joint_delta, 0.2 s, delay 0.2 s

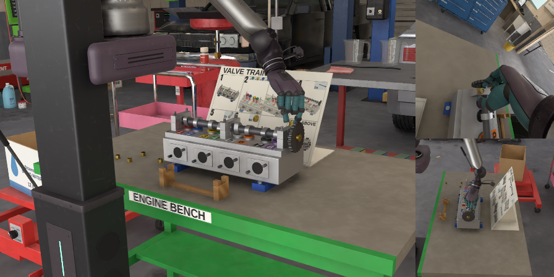R joints -16 72 -42 94 9 36 104, 464 -221 175, 0 0 -100, -44 -90 0, 14, tips 14 25 124, 16 65 125, 7 43 69, -10 41 61, -22 40 55. Torso joints 915. Base. Camera -735 -825 499, 77 57 -27, 59 -81 -3

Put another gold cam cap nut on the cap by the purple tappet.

R484461488534483488475510t501496500i499514500m499501505r500500502l501499503 B500500500
